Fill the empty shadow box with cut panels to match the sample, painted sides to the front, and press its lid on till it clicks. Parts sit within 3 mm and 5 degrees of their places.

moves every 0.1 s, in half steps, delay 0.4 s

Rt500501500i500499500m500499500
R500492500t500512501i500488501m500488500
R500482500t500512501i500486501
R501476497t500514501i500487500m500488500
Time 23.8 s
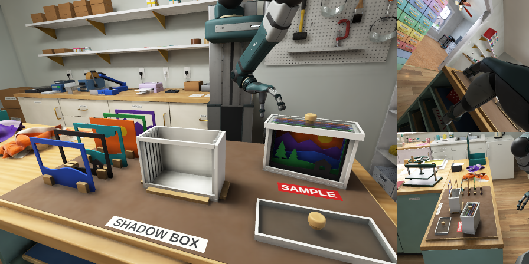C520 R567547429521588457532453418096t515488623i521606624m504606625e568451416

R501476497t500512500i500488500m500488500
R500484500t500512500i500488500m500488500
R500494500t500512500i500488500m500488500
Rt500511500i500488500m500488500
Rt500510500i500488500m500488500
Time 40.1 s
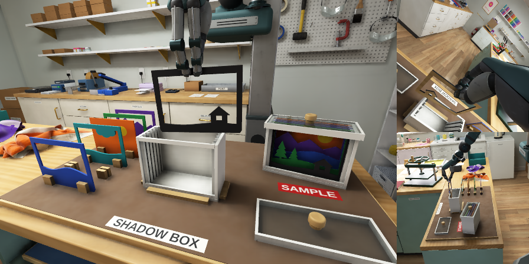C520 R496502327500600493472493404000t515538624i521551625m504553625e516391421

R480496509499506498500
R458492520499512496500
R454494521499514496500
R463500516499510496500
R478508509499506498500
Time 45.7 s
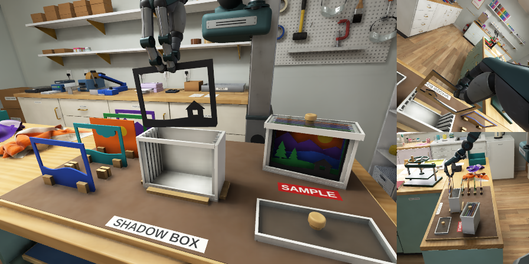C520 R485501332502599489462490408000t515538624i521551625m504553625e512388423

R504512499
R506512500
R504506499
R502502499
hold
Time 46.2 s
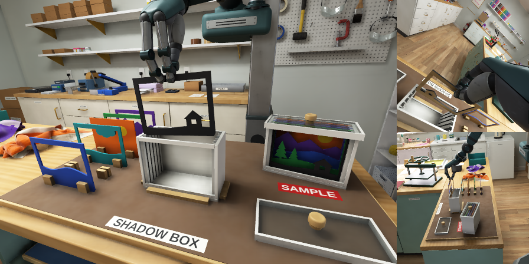C520 R485505332502599489462490408000t516538624i521551625m504553625e511391422

hold
R506514500499500498500
R510530499
R508550499
R504562499
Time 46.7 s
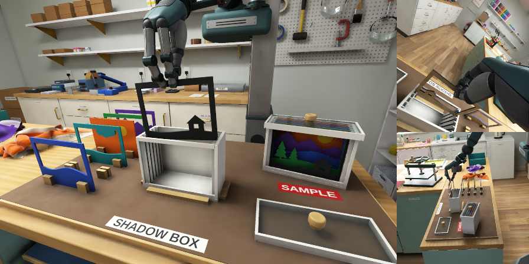C520 R486507332502599489462490408000t516538624i521551625m504552625e511392421

R502570499
R500572500
R500556500
R500532500
R500512500
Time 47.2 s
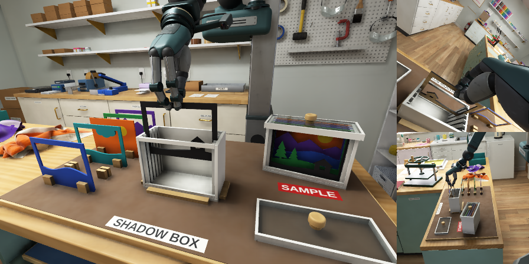C520 R487519332503599489462491408000t515538624i521551625m504552625e511399418

hold
hold
R500502500t501507498i499494498
Rt500502499i500498499m500499499
R500502500t500499500i500501500m500501500
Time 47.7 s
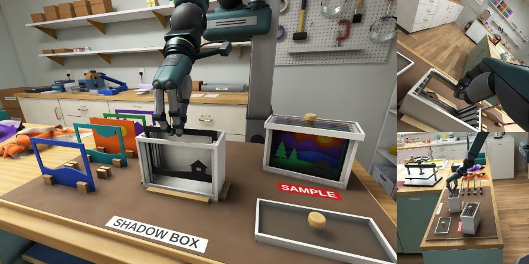C520 R487529331503599488462490408000t515537624i521550625m504552625e510409415

Rt500497500i500504500m500504500
R500496500t500496500i500506500m500506500
R501490502t500487500i500516500m500513500
R501480510t500487499i500513500
R503476524t500495500i500509500
R508482552503498501500
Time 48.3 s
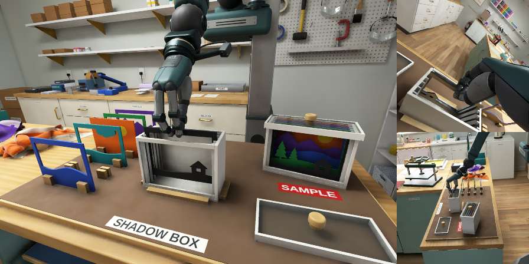C520 R487529331502599488462490408003t515535624i521552625m504554625e509409415

R512494578504496505500
R513500594504494507500t500502500
R515500600507492508500
R515500598507492508500
R513500588506494506500
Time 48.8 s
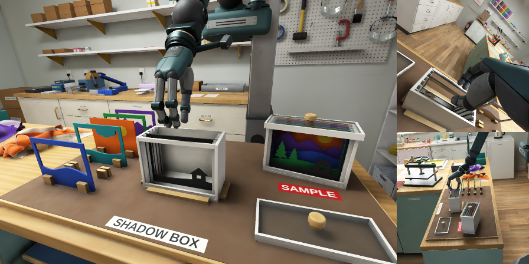C520 R488525337502599489462490408027t515524624i521567625m504567625e510402417

R510500570506496505500
R508500550
R504500526
R501500508
hold
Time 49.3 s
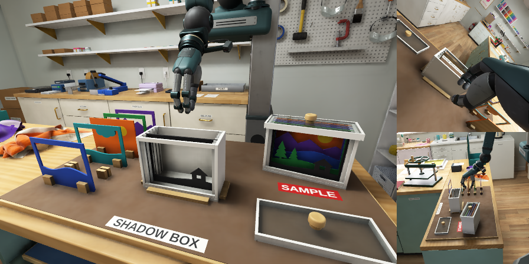C520 R491525362495600493469492405026t515526624i521567625m504567625e509392422

hold
R500500500 B503500499
B513500499
B527500500
B541500500
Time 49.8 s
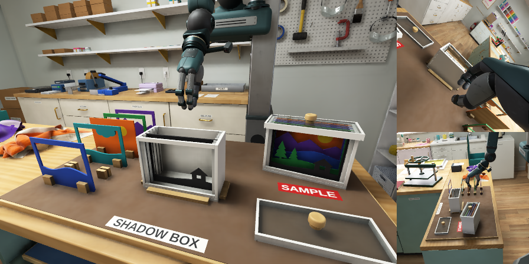C520 R492525369494600494469493405026t515526624i521567625m504567625e509390423

B551500500
B558500500
B561500500
B561500500
B557500499
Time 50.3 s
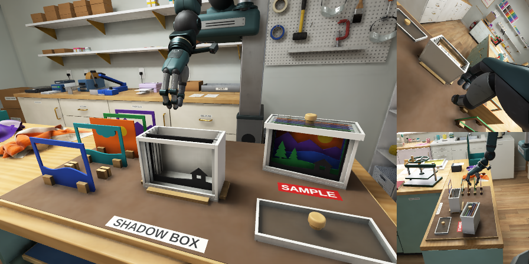C520 R483525372494600495469493405026t515526624i521567625m504567625e499390427

B550500499
B540500500
B527500500
B513500500
hold
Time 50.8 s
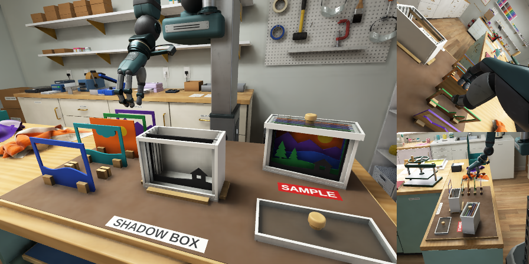C520 R449525383495600495469493405026t515526624i521567625m504567625e469390436

hold
hold
hold
R491500484t500503500i500497500m500497500
R486500463498500501500t500505500i500496500m500496500
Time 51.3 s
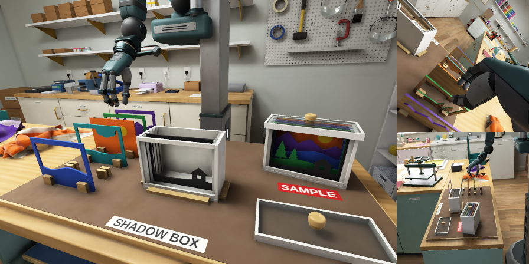C520 R440525386495600495469493405026t515526624i521567625m504567625e457390440

R479500442494500502500i500496500
R473500429492500502500t500504500i500496500m500496500
R468498420490500503500t500504500i500496500m500496500
R467500416489500504500t500504500i500496500m500496500
R470500419489500504500t500503499i500498499m501500500
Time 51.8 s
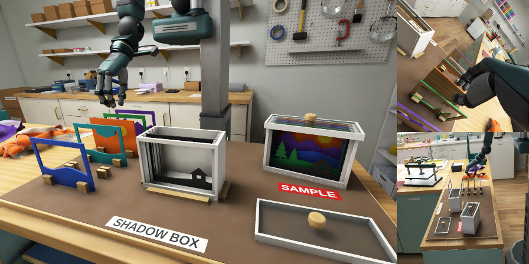C520 R438525381494600494469492405019t515530624i521564625m504564625e457391440

R473498429490500503500t500502500i500499500m500499500
R478498446t500502499i500498500
R483498461496500501500t500506498i500496499m500498499
R491500480t500498500i500501500m500501500
Rt500501500i500499500m500499500
